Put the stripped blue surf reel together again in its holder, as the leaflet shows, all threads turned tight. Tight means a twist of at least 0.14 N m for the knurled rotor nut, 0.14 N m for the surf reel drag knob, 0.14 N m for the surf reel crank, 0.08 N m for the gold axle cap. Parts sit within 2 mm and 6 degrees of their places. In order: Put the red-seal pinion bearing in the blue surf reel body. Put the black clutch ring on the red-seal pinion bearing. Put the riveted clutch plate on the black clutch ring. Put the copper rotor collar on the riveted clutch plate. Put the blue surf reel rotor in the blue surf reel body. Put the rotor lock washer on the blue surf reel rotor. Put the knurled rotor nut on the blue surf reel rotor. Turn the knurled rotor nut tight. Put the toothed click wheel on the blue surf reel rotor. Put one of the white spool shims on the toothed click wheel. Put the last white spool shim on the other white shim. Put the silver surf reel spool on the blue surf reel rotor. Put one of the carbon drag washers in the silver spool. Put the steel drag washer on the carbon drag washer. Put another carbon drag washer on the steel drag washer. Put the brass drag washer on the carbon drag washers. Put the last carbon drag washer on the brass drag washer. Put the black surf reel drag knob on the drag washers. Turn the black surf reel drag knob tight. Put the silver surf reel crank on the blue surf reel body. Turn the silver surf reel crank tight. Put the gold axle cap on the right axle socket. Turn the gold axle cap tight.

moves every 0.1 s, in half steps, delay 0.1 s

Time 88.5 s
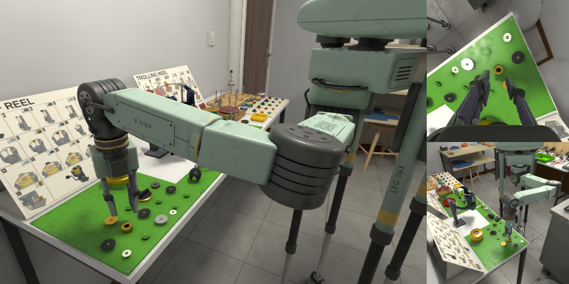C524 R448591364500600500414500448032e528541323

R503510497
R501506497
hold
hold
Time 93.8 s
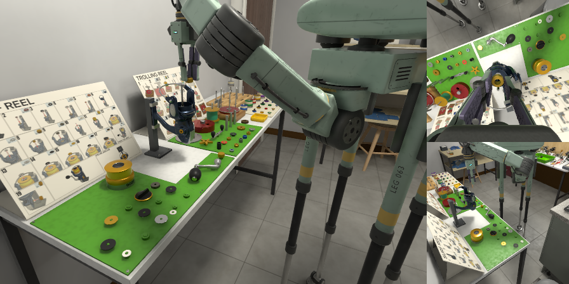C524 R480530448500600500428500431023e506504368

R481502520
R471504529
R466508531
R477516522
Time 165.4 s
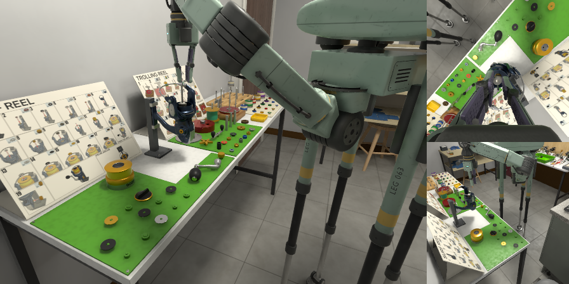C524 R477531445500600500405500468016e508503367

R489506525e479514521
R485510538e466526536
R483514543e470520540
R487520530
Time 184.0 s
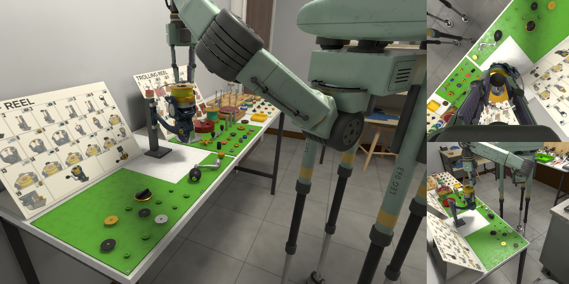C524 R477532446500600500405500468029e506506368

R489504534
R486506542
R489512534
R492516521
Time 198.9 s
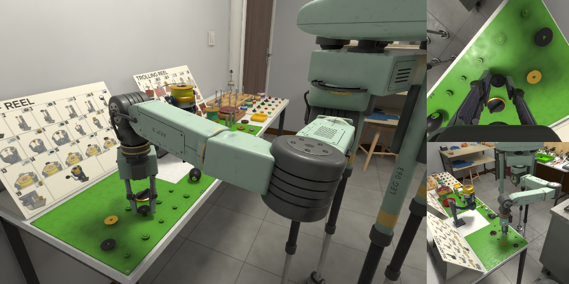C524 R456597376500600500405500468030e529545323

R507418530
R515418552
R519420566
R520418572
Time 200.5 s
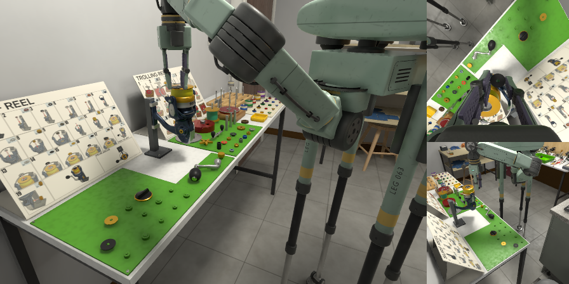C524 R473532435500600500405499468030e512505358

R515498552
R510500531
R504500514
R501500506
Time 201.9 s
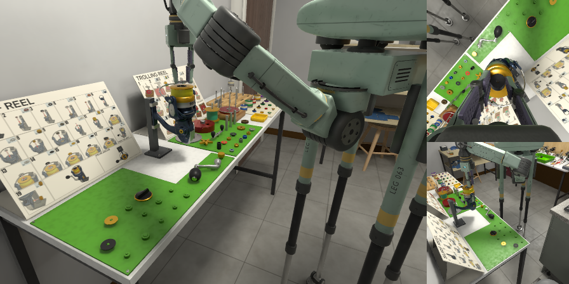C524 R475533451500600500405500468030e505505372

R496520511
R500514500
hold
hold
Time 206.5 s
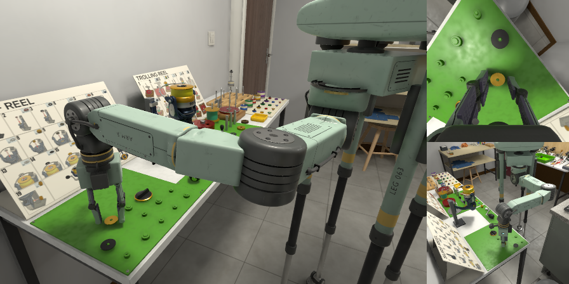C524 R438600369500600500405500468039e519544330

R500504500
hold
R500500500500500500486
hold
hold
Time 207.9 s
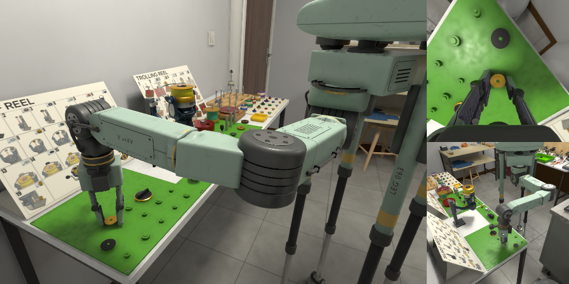C524 R438601369500600500405500468030e519545329

R500468500
R503444505
R507424515
R518416538
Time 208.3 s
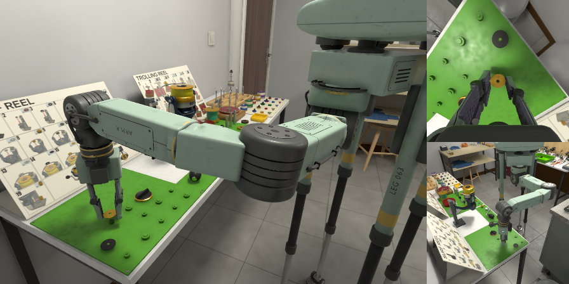C524 R438595369500600500405500468030e519542330

R531420563
R541422578
R541424580
R540422583
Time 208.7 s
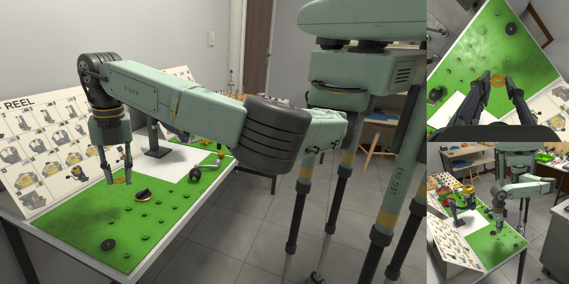C524 R444577381499600500405499468030e519532333

R540422581
R540422583
R540424581
R541424580
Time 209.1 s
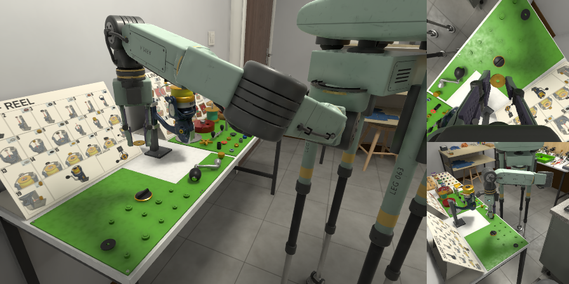C524 R453560399499600500405499468030e517522339

R542422582
R541422584
R539428584
R544438590
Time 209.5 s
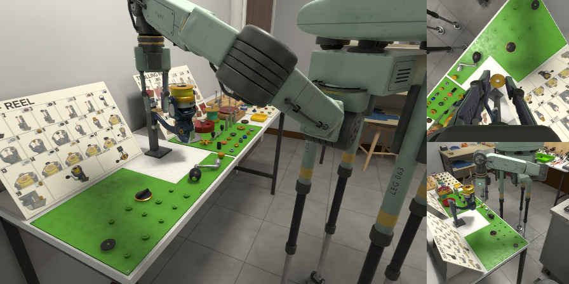C524 R462543416499600500405499468030e515511349

R548452595e480470558
R545470592e464496556
R540484583e467502553
R530496559e480498538
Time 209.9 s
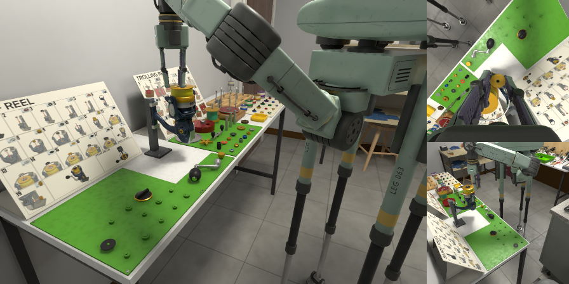C524 R472532436499600500405499468030e510505361

R517498532
R507500515
R503502507
R502502504
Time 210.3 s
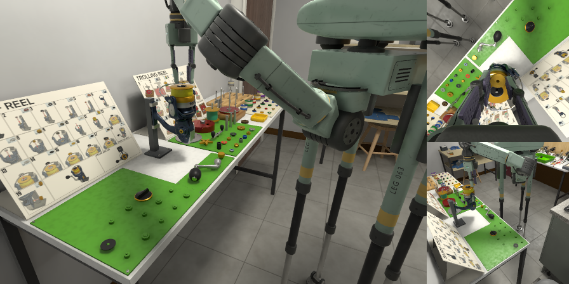C524 R476532445500600500405500468030e507504367

R501500502
hold
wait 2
R497500508
R493502519
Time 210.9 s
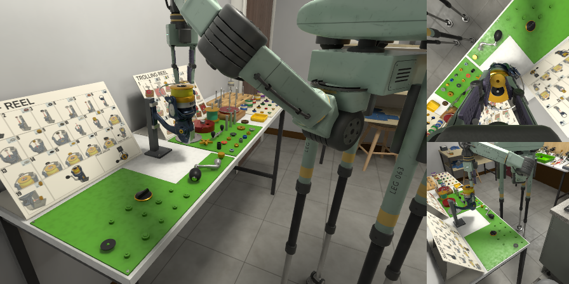C524 R477532445500600500405500468030e507504367

R488504532
R488506541
R489510534
R494514520
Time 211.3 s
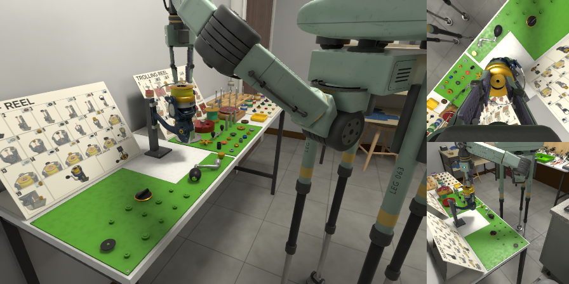C524 R475533452500600500405500468030e505504373

R497516508
R499516503
hold
hold
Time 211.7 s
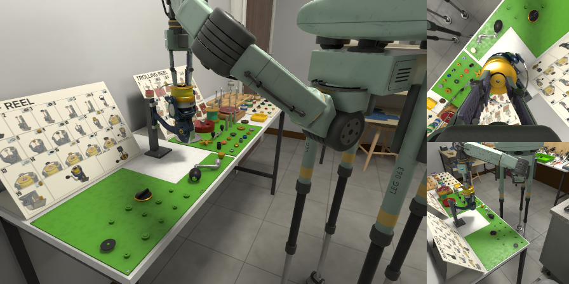C524 R474536454500600500405500468030e504505375

hold
hold
R500502500500500500510
R500502500500500500505
hold
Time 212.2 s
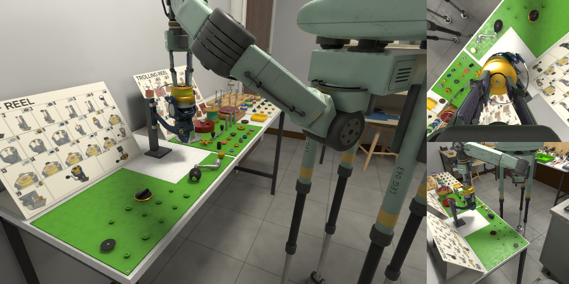C524 R474536454500600500405500468033e504505375

hold
R499496498
R499484498
R495478485500500500504
R490480465
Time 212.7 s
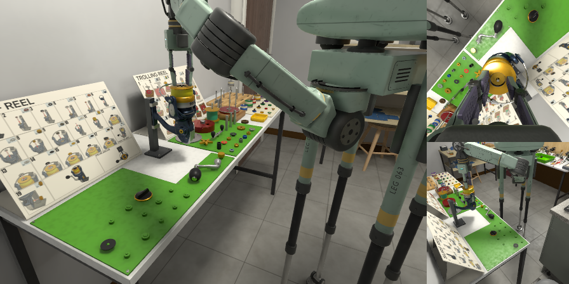C524 R474535454500600500405500468035e504505375

R482488438
R475496412
R470508397
R469522395
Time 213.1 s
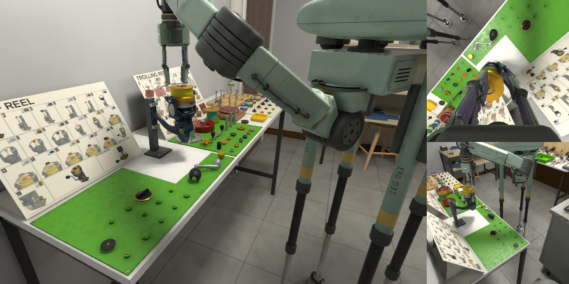C524 R470532442500600500405500468039e507505366

R468538398
R469550404
R470560406
R471564408
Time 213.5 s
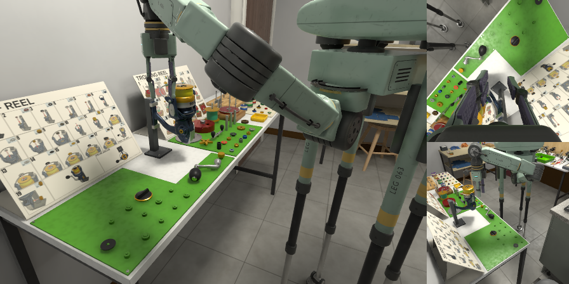C524 R463539420500600500405500468039e511513351

R471564410
R471566410e530532451
R471564410e537516456
R471566408e534522460
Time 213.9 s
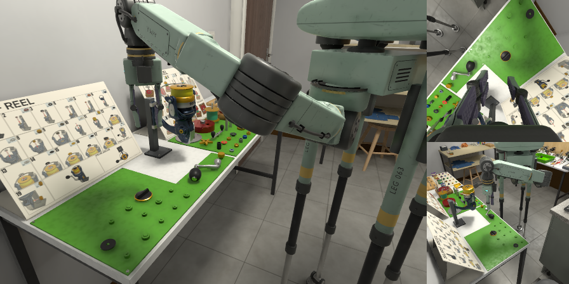C524 R457553400500600500405500468039e517522339

R471564408
R471566408
R471564410
R472562411
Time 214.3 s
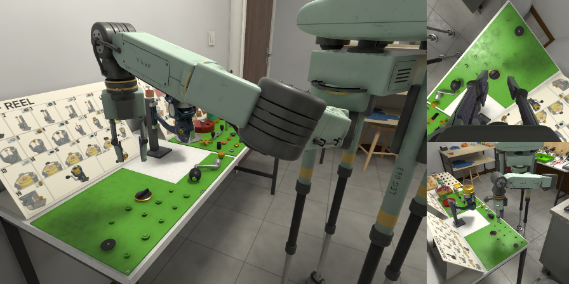C524 R450568380500600500405500468039e523528331

R471564410
R472566411
R480568423
R490572436
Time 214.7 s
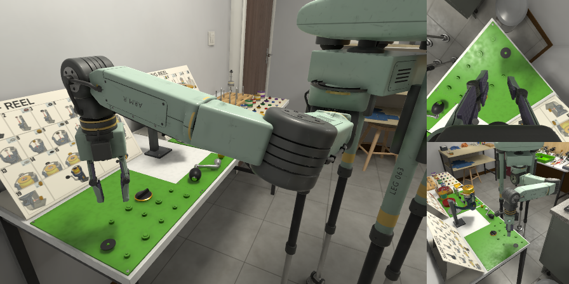C524 R444582360500600500405500468039e526537326

R500562456
R503540477
R503520492
R501510497
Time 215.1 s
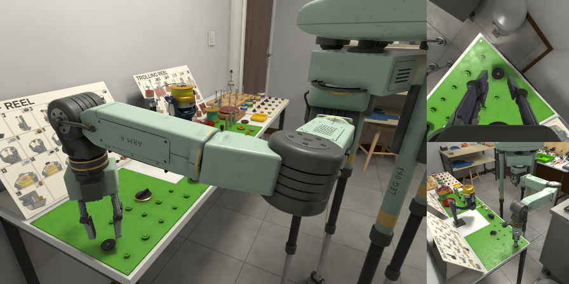C524 R443594350500600500405500468039e529543323

hold
R500502500
hold
hold
R500512500
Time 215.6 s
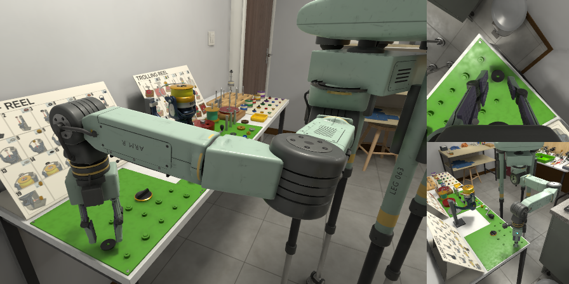C524 R443596350500600500405500468039e529544323

R500524500
R500528500
R500522500
R500512500
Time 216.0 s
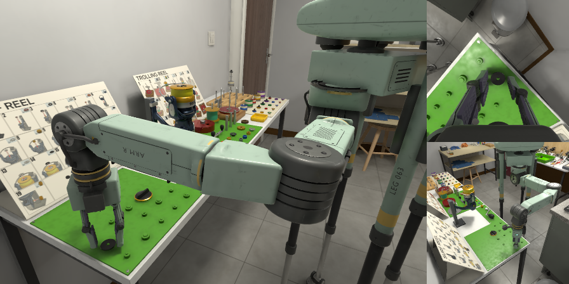C524 R443600350500600500405500468039e529546323

R500504500
hold
R500500500500500500486
hold
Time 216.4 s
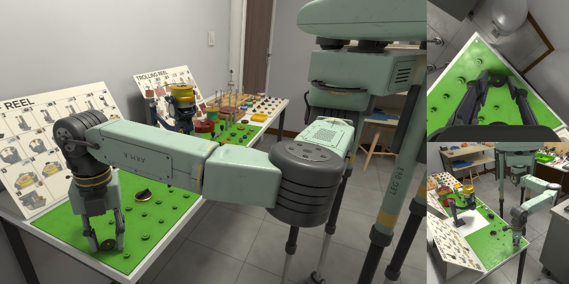C524 R443602350500600500405500468039e529547322

hold
hold
hold
hold
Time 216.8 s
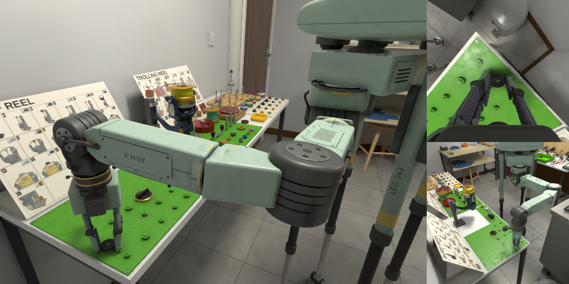C524 R443601350500600500405500468030e529547322

R500500500500500500494
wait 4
R500486500
R500468500
R503444505
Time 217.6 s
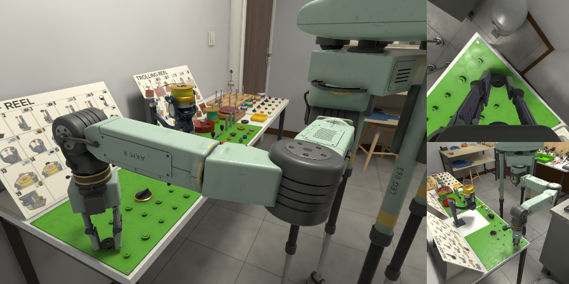C524 R443599350500600500405500468029e529546323

R505426515
R515424542
R523430569
R529432586
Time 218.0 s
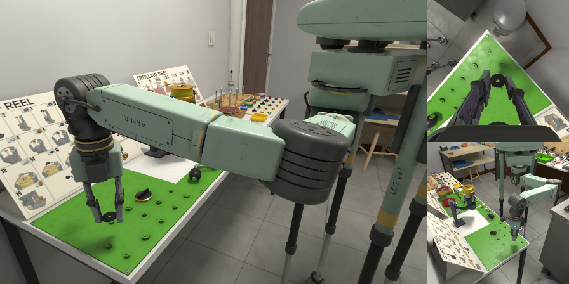C524 R445584356499600500405499468029e529539324

R531432591
R532432593
R532432593
R532432593
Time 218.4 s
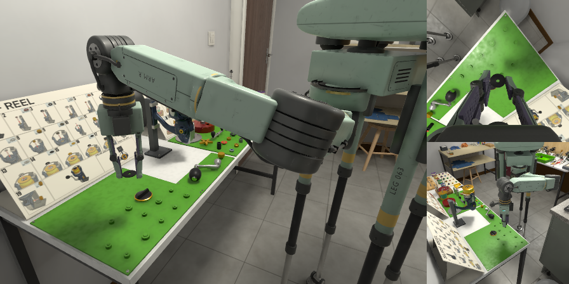C524 R452570376499600499405499468029e527530328

R532432593
R533432595
R533432595
R532432593
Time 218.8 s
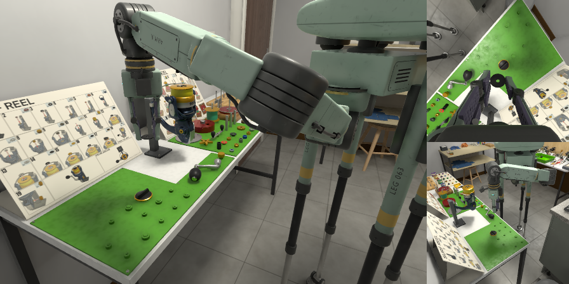C524 R459555396500600500405499468029e523520335

R532432593
R533432595
R534436597
R533446599e472466564
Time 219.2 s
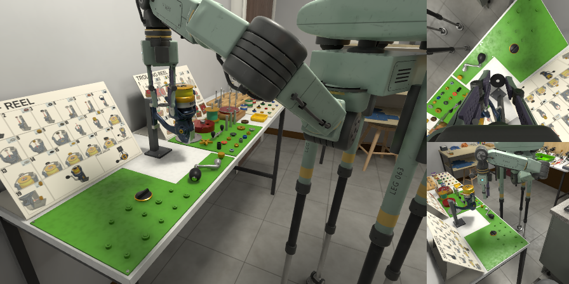C524 R467540416500600500405500468029e518510346

R534458603e456490567
R534474597e459498563
R530488590
R522496562
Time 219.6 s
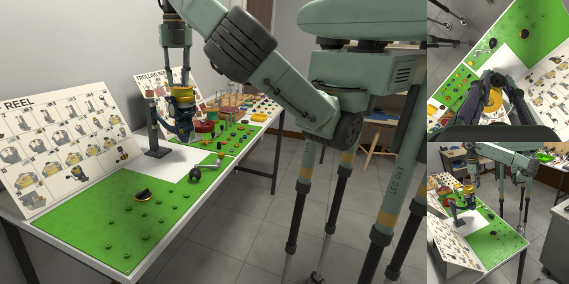C524 R474532438500600500405500468029e510505360

R511500534
R505500515
R502500508
R503500505
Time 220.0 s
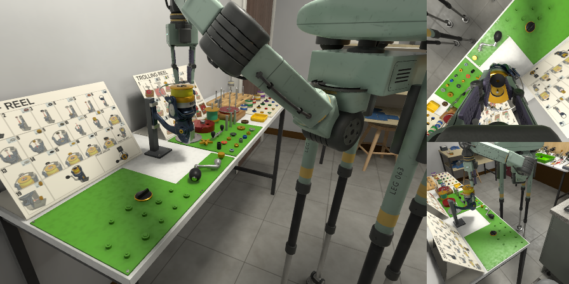C524 R477532445500600500405500468029e508503367

hold
hold
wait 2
R495502513e482514513
R488504527e469524528
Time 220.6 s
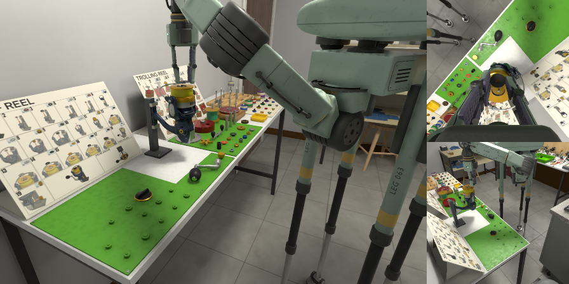C524 R477532445500600500405500468029e508503367

R484510541e471518538
R484514542e480508538
R491518528
R495520509
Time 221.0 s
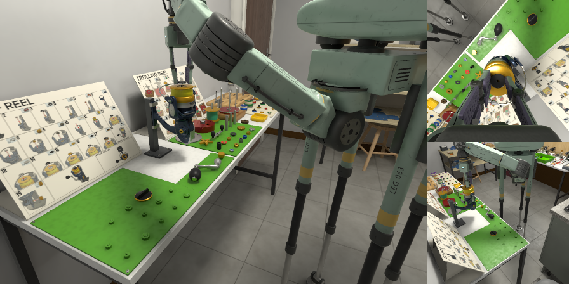C524 R474534453500600500405500468029e502507375

R499512498
R500504500
hold
hold
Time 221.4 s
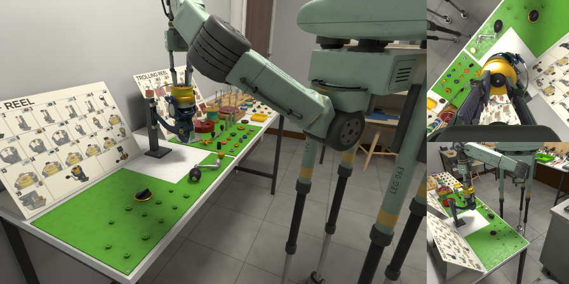C524 R474536454500600500405500468029e502508375

R500504500500500500510
R500504500500500500506
hold
hold
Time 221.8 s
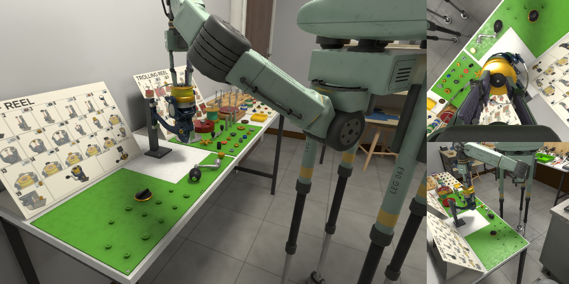C524 R474536454500600500405500468033e502508375

R500502500
R499492498
R497482495500498500521
R493478481500488500500
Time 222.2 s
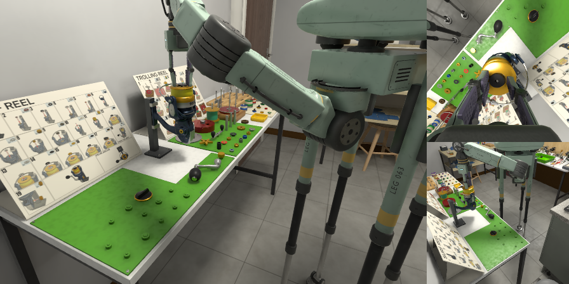C524 R473535454500600500405500468036e502508375

R487484462500476500500
R479492439500464500500
R470498421500452500500
R466512412500444500500
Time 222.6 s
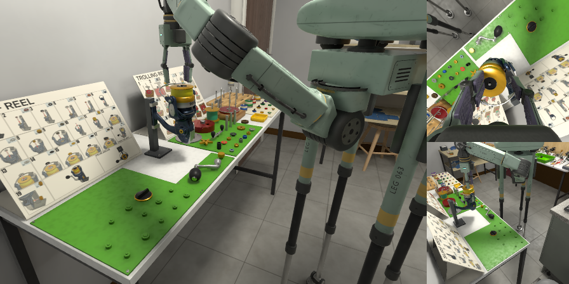C524 R470532446500600500412500452057e505506370

R463530409500438500500
R463554411500436500500
R466572421500438500500
R468584431500442500500
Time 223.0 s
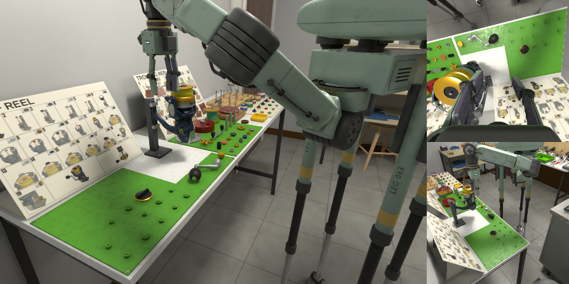C524 R463538427500600500442500419056e511507357

R470588435500444500500e514534454
R471588436500444500500e501556455
R471588436500444500500e502558457
R471590438500446500500e509542463
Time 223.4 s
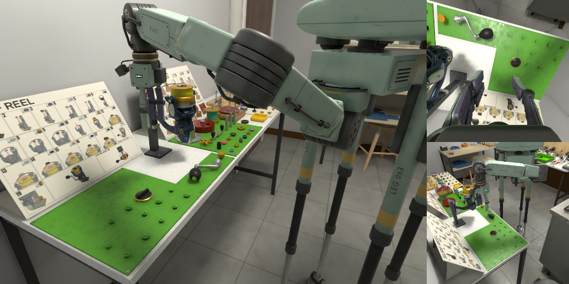C524 R456557412500600500482500402056e514515346

R472590436498444501500e514532467
R475588441498446501500
R478586448500452500500
R492582464500466500500
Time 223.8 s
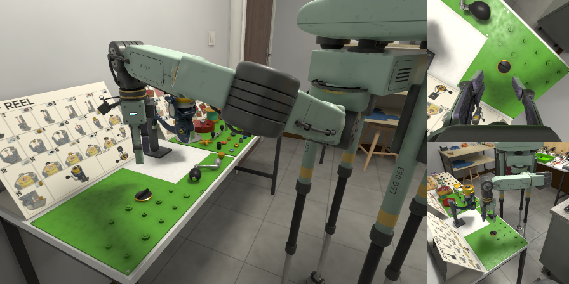C524 R450577399500600500523500403056e516524339

R506576484500480500500
R510552498
R508528503
R505514502
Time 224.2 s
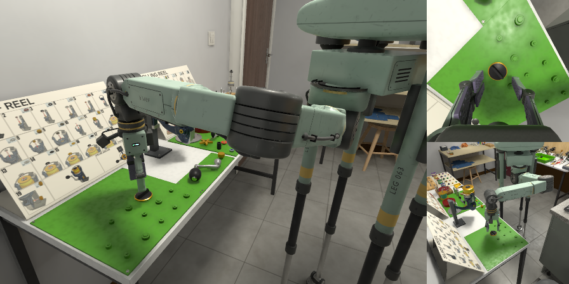C524 R450593394501600500540500408056e517530335

R503508503
R503504501
hold
hold
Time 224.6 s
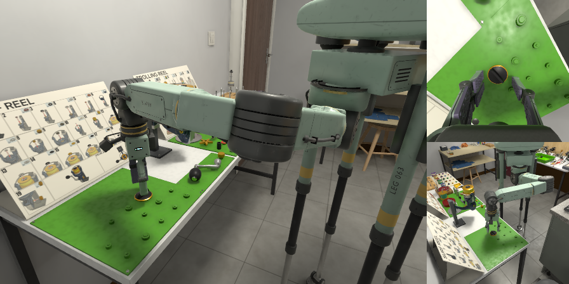C524 R451595395500600500540500408056e518531334

hold
R500506500
R501516502
R501526502
R501530502
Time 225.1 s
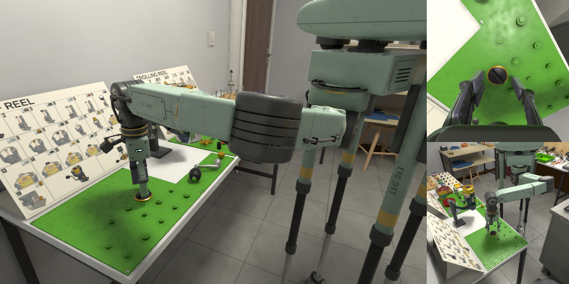C524 R451596395500600500540500408056e517531334

R501526502
R501518502
R500510500
hold
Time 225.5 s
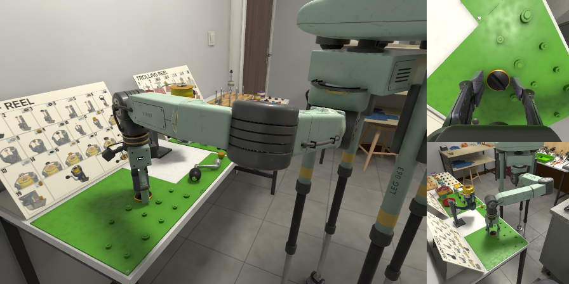C524 R451602395501600500540500408056e517534334

hold
R500500500500498500487
hold
hold
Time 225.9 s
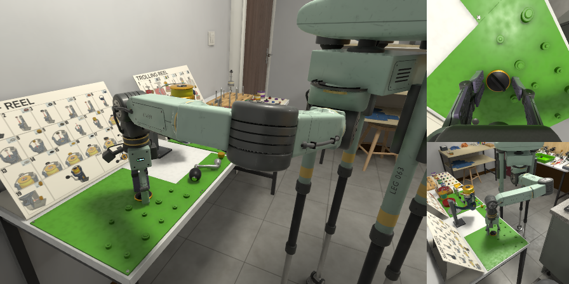C524 R451602395500600500540500409055e517534334

hold
hold
hold
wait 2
R500486500
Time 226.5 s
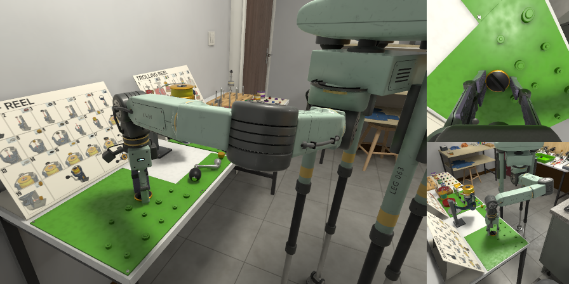C524 R451602395501600500541500409047e517534334

R500468500
R502442504500498500500
R503424512500492500500
R511410528500478500500
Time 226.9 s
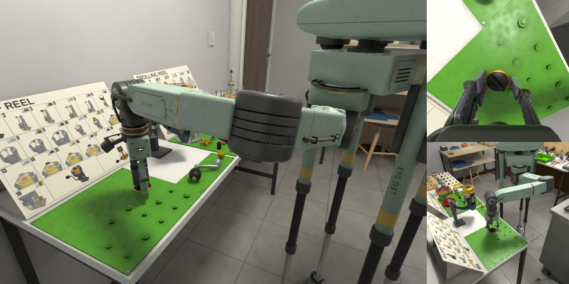C524 R451593396500600500542500409047e518531334

R517406547500462500500e496454524
R521402561500452500500e485470529
R522404562499450498500e485466534
R525406563499450498500e480470538
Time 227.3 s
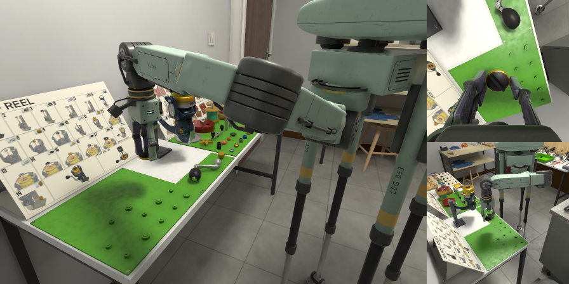C524 R455573406500600500566500425047e517522339

R526402565500450500500e482466541
R524402566500448500500e484462547
R523404564500448500500e482462552
R524408566500452500500e486458555
